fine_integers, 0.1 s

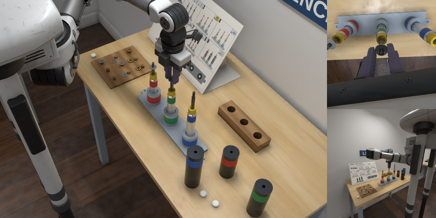R 575 -72 229, 0 0 -100, 16 -99 0, 22. Base. Camera 67 -784 1074, 37 55 -75, 83 -55 0
57532,-7206,22908,-31308,-2535,-6,2242,0,0,0

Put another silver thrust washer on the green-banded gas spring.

57540,-7208,22324,-31302,-2533,-2,31,-18,20,1
